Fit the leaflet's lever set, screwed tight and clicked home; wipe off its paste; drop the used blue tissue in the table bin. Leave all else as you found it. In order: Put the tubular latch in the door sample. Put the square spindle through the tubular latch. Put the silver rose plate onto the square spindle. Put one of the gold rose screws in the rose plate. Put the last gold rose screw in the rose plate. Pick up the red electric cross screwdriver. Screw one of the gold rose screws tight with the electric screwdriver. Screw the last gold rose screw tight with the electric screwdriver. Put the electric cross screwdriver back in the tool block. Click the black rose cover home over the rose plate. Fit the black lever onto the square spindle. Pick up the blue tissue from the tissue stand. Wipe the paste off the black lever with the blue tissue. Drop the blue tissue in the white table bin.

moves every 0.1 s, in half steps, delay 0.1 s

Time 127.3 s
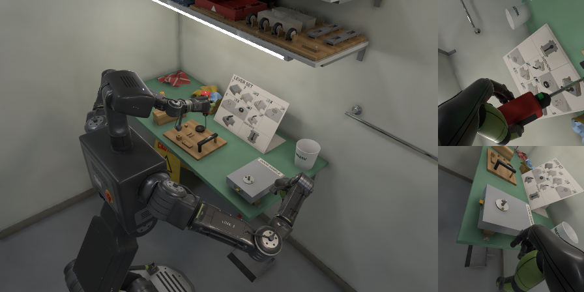C539 R570752486500600500476500597040t515509625i515585625m506544574r490540566l479539559e539707400 L486712607515527595401500515036t516480624i523429625m506429625r490457556l478458551e384672578

L445500589500472500500t499474493e480506498
L443500588500472500500e488506498
L445498589502472500500e492502498
L445498589502472500500e498502500
L445500589500472500500e502502500
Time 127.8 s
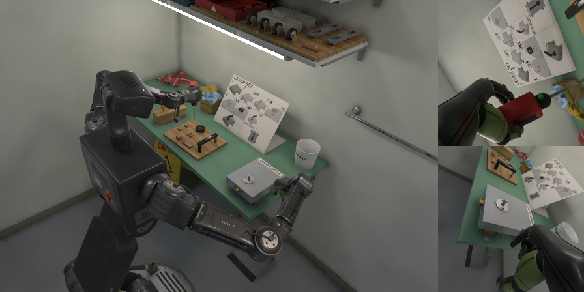C539 R570752486500600500476500597040t515509625i515585625m506544574r490540566l479539559e539707400 L471712632489526596401499489036t516481624i523429625m506429625r490457556l478458551e380673578

L445500589500472498500e506502501
L446498587500474498500
L448498587500474500500
L447500589500472500500
L447498589502472500500
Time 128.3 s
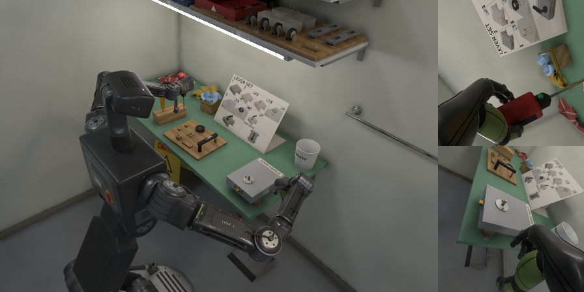C539 R570752486500600500476500597040t515509625i515585625m506544574r490540566l479539559e539707400 L455714658465527590407500464036t516481624i523429625m506429625r490457556l478458551e382674578

L448498587502474500500e542502506
L452504576500476500500
L463518560500482500500
L478530536502488500500
L491530513
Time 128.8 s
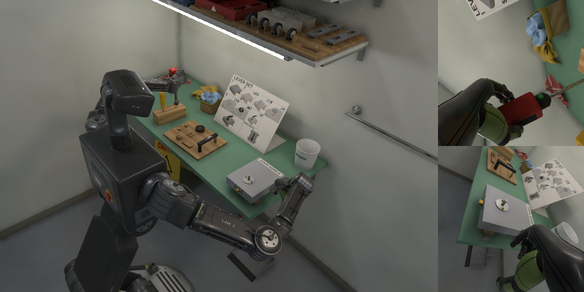C539 R570752486500600500476500597040t515509625i515585625m506544574r490540566l479539559e539707400 L443719677448526581416499446036t515481624i523429625m506429625r490457556l478458551e391677579

L500522498
hold
hold
L499496496
hold
hold
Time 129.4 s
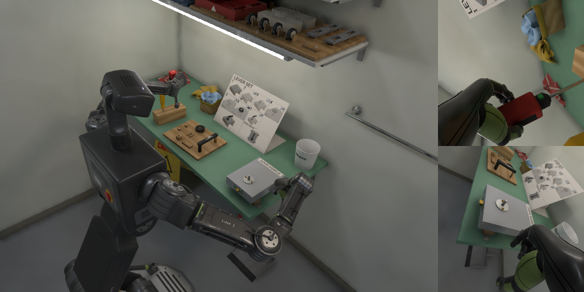C539 R570752486500600500476500597040t515509625i515585625m506544574r490540566l479539559e539707400 L443722677448526581416499446036t515481624i523429625m506429625r490457556l478458551e392679579

L501496496
L501494494
L502494492
hold
hold
L500502498
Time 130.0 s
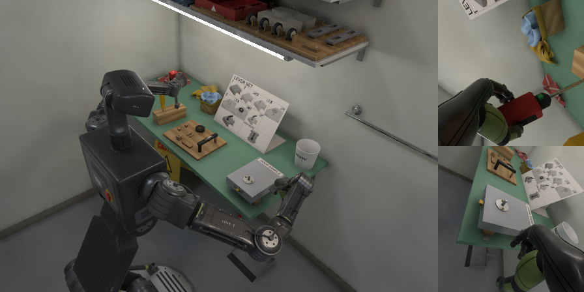C539 R570752486500600500476500597040t515509625i515585625m506544574r490540566l479539559e539707400 L443722676448526581416499446036t515481624i523429625m506429625r490457556l478458551e392679579

L502508498500498502500
L502510498
L500510498
L499510496
L499510496
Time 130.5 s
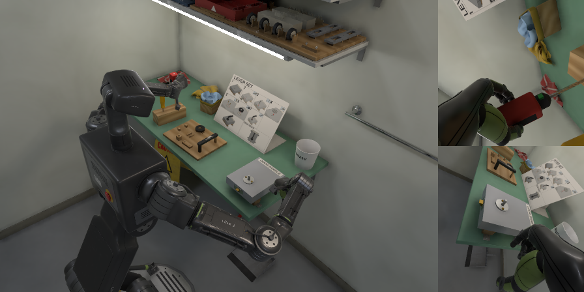C539 R570752486500600500476500597040t515509625i515585625m506544574r490540566l479539559e539707400 L444726677447526581416498445036t515481624i523429625m506429625r490457556l478458551e394681579

hold
hold
hold
hold
L501506496
L501520496
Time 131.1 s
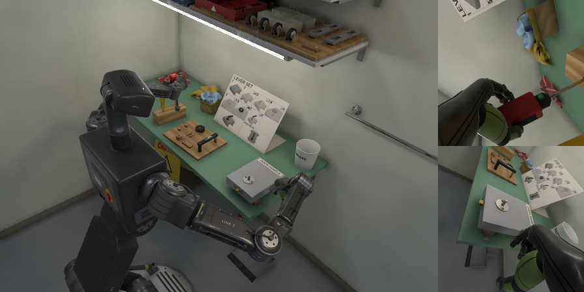C539 R570752486500600500476500597040t515509625i515585625m506544574r490540566l479539559e539707400 L444728677447526581416498445036t515481624i523429625m506429625r490457556l478458551e395682579

L499534496
L498540498
L498540498e525522499
L498532498e523518499
L499522496e515514497
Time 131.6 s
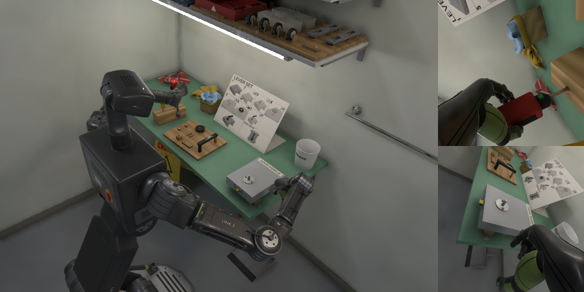C539 R570752486500600500476500597040t515509625i515585625m506544574r490540566l479539559e539707400 L444739677447526581416498445036t515480624i523429625m506429625r490457556l478458551e399687579

L499514496t499474493m500511496
hold
L498498498
hold
hold
L499496496t500480496i499510498m500509498
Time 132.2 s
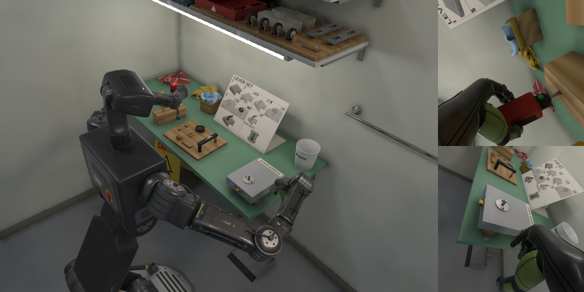C539 R570752486500600500476500597040t515509625i515585625m506544574r490540566l479539559e539707400 L444741677447526581416498445036t515480624i524429625m507429625r490457556l478458551e400688579

Lt500493499i500503499m500503499
Lt500501500i500499500m500499500
Lt500503500i500497500m500497500
Lt499505500i500495500m500495500
Lt499515499i500483500m500483500r500502504l501502504
Li500484500r500501503l500501503
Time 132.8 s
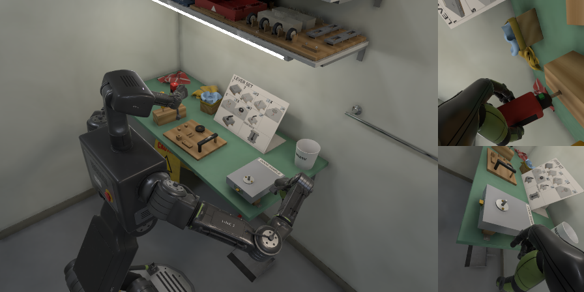C539 R570752486500600500476500597040t515509625i515585625m506544574r490540566l479539559e539707400 L444741676447526581416498445047t515486625i524424625m507424625r490457556l478458551e400688579

Lt500509500r500502506l501502506
Lr500501504l500500503
Lr500500504l500500503
Lr500500502l500500502
Lr500500502
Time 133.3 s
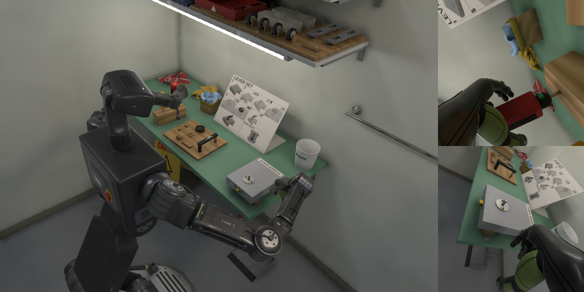C539 R570752486500600500476500597040t515509625i515585625m506544574r490540566l479539559e539707400 L444741676447526581416498445072t515497624i524410625m507410625r490459564l478460558e400688579

L501498496r500500502l501500501
L507498485r500500502l501500501
L516496471r500501501
L523496458r500501501
L531498447
L536500444493500494500
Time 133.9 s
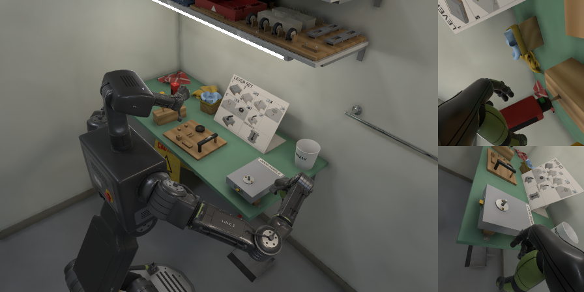C539 R570752486500600500476500597040t515509625i515585625m506544574r490540566l479539559e539707400 L448741670447526581416498445072t515497624i524410625m507410625r490460566l479461559e399688579

L539502449482500486500e510486502
L533506460475498481500
L529508469471498480500
L526510475470498478500
L526508475470498478500
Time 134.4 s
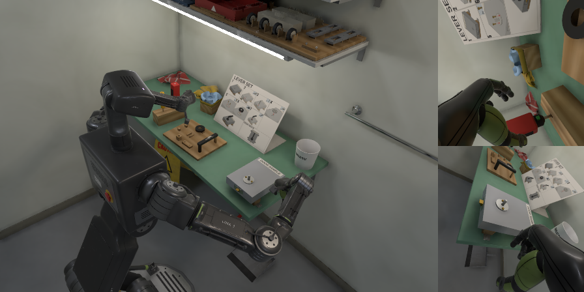C539 R570752486500600500476500597040t515509625i515585625m506544574r490540566l479539559e539707400 L458744658451548573417500445072t515497624i524410625m507410625r490460566l479461559e399685579

L524506474470498478500
L524506474472498476500
L523508476472498476500
L526510475470498478500
L525510477470498478500e510496500
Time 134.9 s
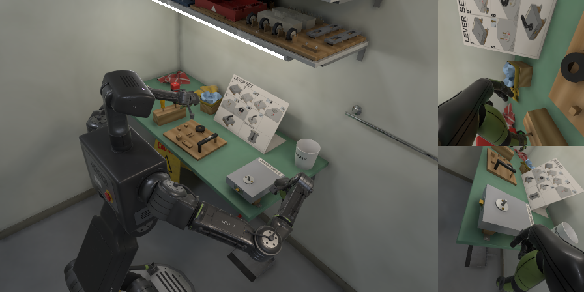C539 R570752486500600500476500597040t515509625i515585625m506544574r490540566l479539559e539707400 L465748652463575555418502442072t515497624i524410625m507410625r490460566l479461559e398684579

L526510475470498478500
L523508476470498478500
L523510476470498478500
L523510476472498476500
L524512474472498476500
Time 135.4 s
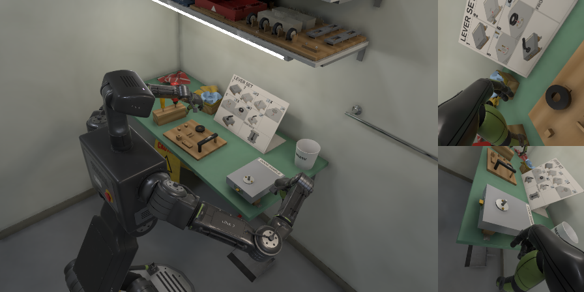C539 R570752486500600500476500597040t515509625i515585625m506544574r490540566l479539559e539707400 L473751645479593531420502440072t515497624i524410625m507410625r490460566l479461559e399685579

L521514476470498478500
L523516476470498478500
L523530478474498478500
L520540480477498481500
L511540488486500489500
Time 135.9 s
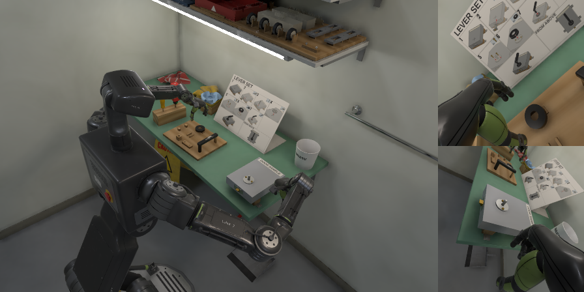C539 R570752486500600500476500597040t515509625i515585625m506544574r490540566l479539559e539707400 L480758638499600505422502437072t515497624i524410625m507410625r490460566l479461559e401691578

L501534494e519516498
L499520496e515506499
hold
hold
hold
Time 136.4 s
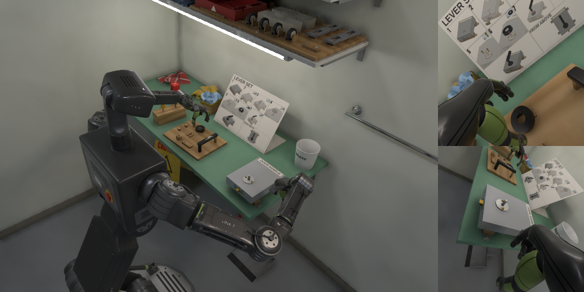C539 R570752486500600500476500597040t515509625i515585625m506544574r490540566l479539559e539707400 L481765637502600501422502437072t515497624i524410625m507410625r490460566l479461559e403693578

hold
hold
L496498499
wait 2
L498496498
hold
L498498498
L498508500
L498520502500498500500
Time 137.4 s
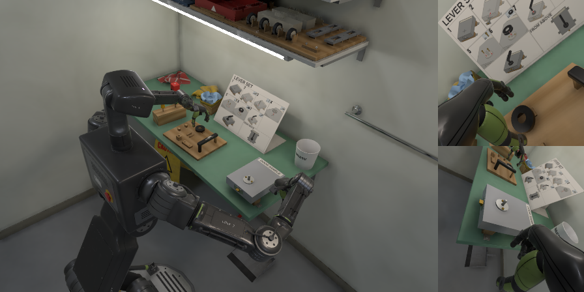C539 R570752486500600500476500597040t515509625i515585625m506544574r490540566l479539559e539707400 L481766637502600501422502437072t515497624i524410625m507410625r490460566l479461559e403694578

L498530502
L498534500
L498530500
L498522500500500498500
hold
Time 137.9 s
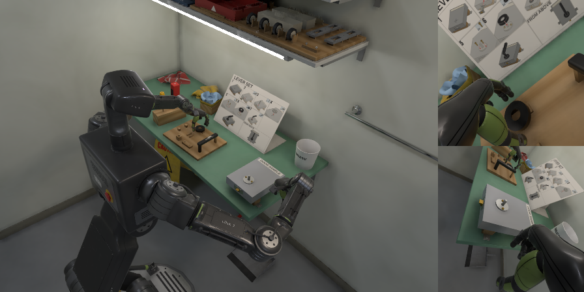C539 R570752486500600500476500597040t515509625i515585625m506544574r490540566l479539559e539707400 L480774638502600501423502436072t515497624i524410625m507410625r490460566l479461559e406699576

hold
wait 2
L498498498t500495500i500507500m500506500
Lt500489500i500513500m500512500
L499498496t500489500i500512500m500512500
Lt500490500i500505500m500505500
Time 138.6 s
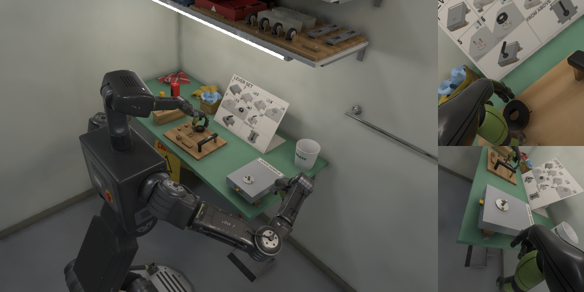C539 R570752486500600500476500597040t515509625i515585625m506544574r490540566l479539559e539707400 L480774638502600501423502436056t515490625i524419625m507419625r490460566l479461559e406699576

Lt501501500m499500500
Lt501490499i499505499m499504499r500500498l500500499
Lt502479497i499511499m499510498r500500497l500500497
Lt502472495i499514498m500513497
Li499514498r500500497l501499498
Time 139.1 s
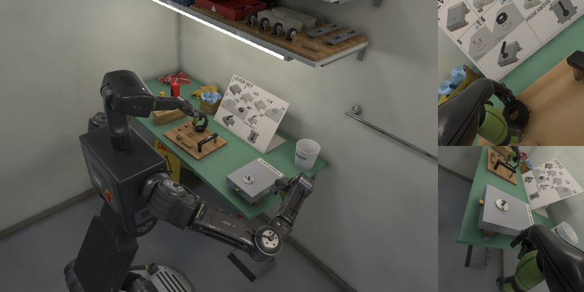C539 R570752486500600500476500597040t515509625i515585625m506544574r490540566l479539559e539707400 L480774638502600501423502436050t515487624i524421625m506422625r490460564l478461557e406699576

Lt501471494i498517497m500515496r500500497l501499498
Lt501472494l501499498
Lt501473495i498515498m500514497r500500497l500500498
Lt502474495m500512497l500500498
L498496498t502477496i499512498m500511498r500499497l500500498
L496486497t501479497i499511498m500510498l500499498
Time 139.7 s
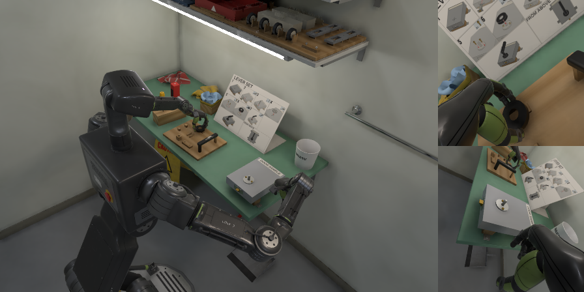C539 R570752486500600500476500597040t515509625i515585625m506544574r490540566l479539559e539707400 L480774638502600501423502436050t515487625i524423626m506423625r490460559l479460553e406699576

L496472497t501481497i499510498m500509498r500499498l500499498
L496450497t501482498m500508498r500499498
L502432492t501483498
L509424475500506500500r500498499
L520430453500514500500t502480497e484460509
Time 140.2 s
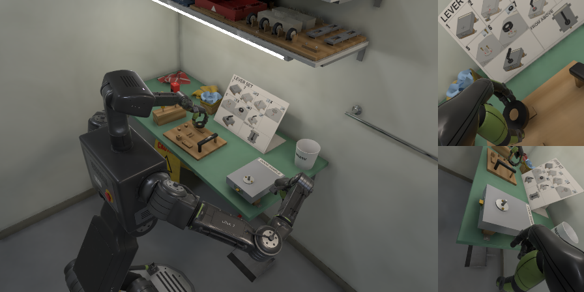C539 R570752486500600500476500597040t515509625i515585625m506544574r490540566l479539559e539707400 L481763637503600501423503437050t514488625i524423625m506423625r490458556l478458551e401692578

L533450427500520500500
L543472409500524502500
L549482402498526502500t502479497i498511499m500509498
L549484402498526500500
L549484402500526500500m500510498e518494500
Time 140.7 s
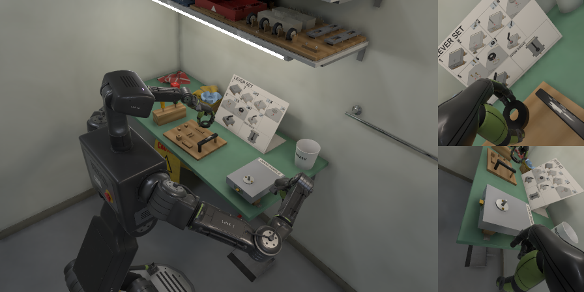C539 R570752486500600500476500597040t515509625i515585625m506544574r490540566l479539559e539707400 L492753616502600500411502454050t515488625i524422625m506423625r490457556l478458551e399687579

L549482402500526500500t501479497e525490499
L549482402498526500500e531494496
L549482402498526500500e536494495
L551484402498526500500t501480497i499510498m500509498e540494494
L549488402498526500500e542496492
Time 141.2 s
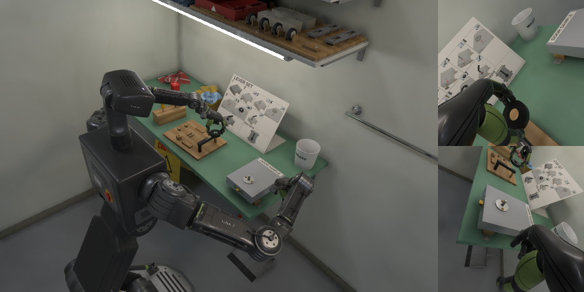C539 R570752486500600500476500597040t515509625i515585625m506544574r490540566l479539559e539707400 L505749590502600499403502476050t515488625i524423626m506423625r490457556l478458551e407685578

L549480402500526500500
L549482402500526500500
L549488402498526500500
L548486404498526500500
L547488401500526500500e564496476
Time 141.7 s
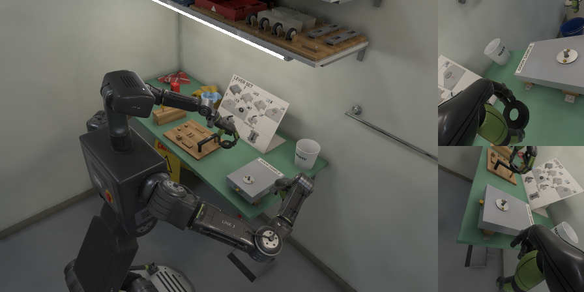C539 R570752486500600500476500597040t515509625i515585625m506544574r490540566l479539559e539707400 L520746563502600498400502501050t515488625i524423625m506423625r490457556l478458551e421685575

L547490401500526498500
L549494402498526498500
L547496401498528500500
L546502403500528500500e570512455
L545510407498528500500e567516450
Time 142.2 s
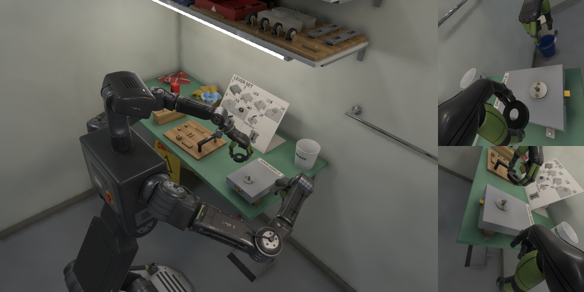C539 R570752486500600500476500597040t515509625i515585625m506544574r490540566l479539559e539707400 L533744537502600497403502526050t515488625i524423625m506423625r490457556l478458551e439686566

L536520424498524498500e554522456
L523528446498518498500
L510530471
L502526492
L496516501t500479497i499511499
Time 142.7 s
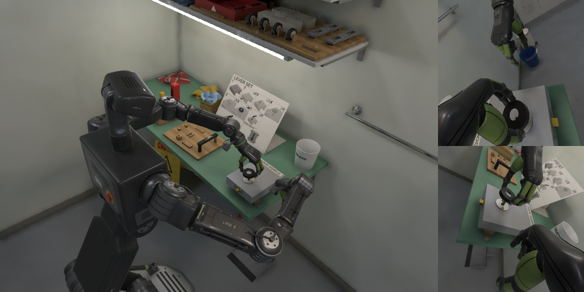C539 R570752486500600500476500597040t515509625i515585625m506544574r490540566l479539559e539707400 L541751521502600496409503541050t515488625i524423625m506423625r490457556l478458551e448692558

hold
hold
hold
Lt501481497i499510498
Lt501482497
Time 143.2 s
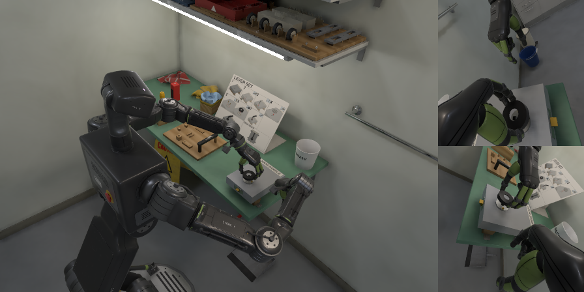C539 R570752486500600500476500597040t515509625i515585625m506544574r490540566l479539559e539707400 L541753522502600496409503540050t514488624i524423626m506423625r490457556l478458551e448692558

Lm500508498
L496498501
Lt502480498m500509498
hold
hold
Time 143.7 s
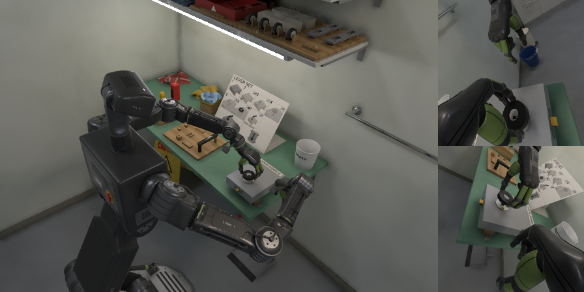C539 R570752486500600500476500597040t515509625i515585625m506544574r490540566l479539559e539707400 L541753522502600496409503540050t514488624i524423625m506423625r490457556l478458551e447692558

L498504502502500498500
L499512504504498499500
L501520506504498499500
L500522508505496497500
L499522506
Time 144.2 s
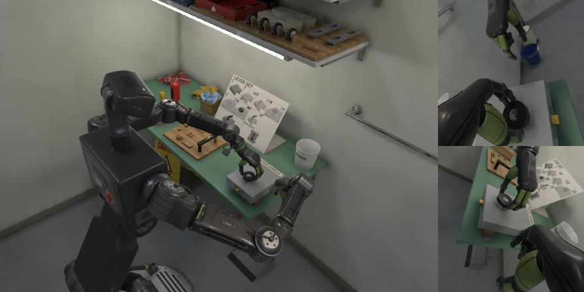C539 R570752486500600500476500597040t515509625i515585625m506544574r490540566l479539559e539707400 L542757523503600499408503539050t514488625i524423625m506423625r490457556l478458551e448694558

L499516504
L498512502
L496508499
L496504499
hold
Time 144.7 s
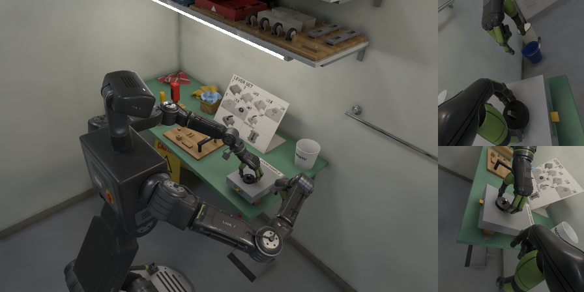C539 R570752486500600500476500597040t515509625i515585625m506544574r490540566l479539559e539707400 L542761524504600499408504538050t514488625i524423625m506423625r490457556l478458551e448696557

hold
Lt502486498i499507499m500507498
Lt501495500i499503500m500502500
Lt500501500i500499500m500499500
Lt499503500i500497500m500497500
Lt499504500i500496500m500496500
hold
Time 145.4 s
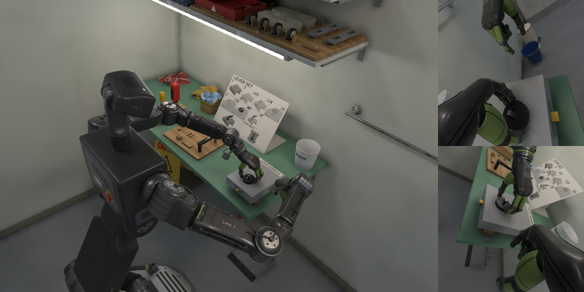C539 R570752486500600500476500597040t515509625i515585625m506544574r490540566l479539559e539707400 L542761524504600499408504538055t515491625i524420625m506421626r490457556l478458551e448696557

Lt501500500i500497500m500497500r500501502l500501501
Lt501498500r500501504l500501503
L498496500r500503505l501503504
L496488499r500501506l501501505
L496480499500498502500t500499500
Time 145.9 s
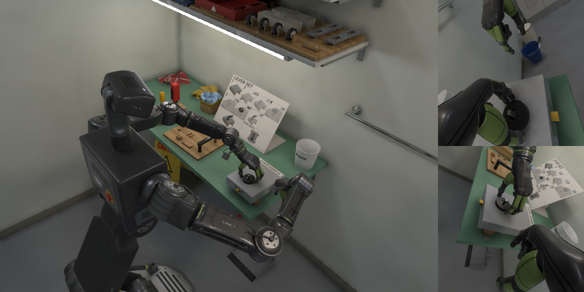C539 R570752486500600500476500597040t515509625i515585625m506544574r490540566l479539559e539707400 L542760524504600499408504538059t515491625i524417625m506417626r490460561l479461555e448695557

L496476501r500500504l500500503
L496478501498500502500
L496484501l500500502
Lr500500501
hold
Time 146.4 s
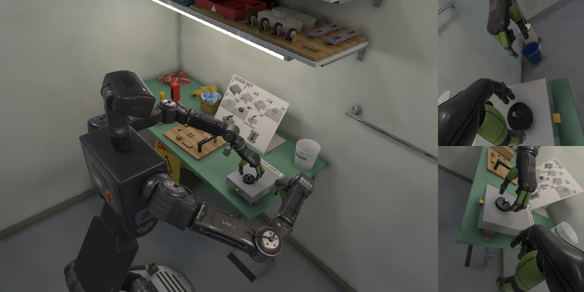C539 R570752486500600500476500597040t515509625i515585625m506544574r490540566l479539559e539707400 L542756524502600498408503538058t515490625i524417625m506417626r490460565l478461559e448694558

L496498499
Lt500495500i499506500m500506500
Lt500489500i499512500m500512500
Lt500489500i500512500m500511500
Lt500495500i500505500
Lt500497500i500502500
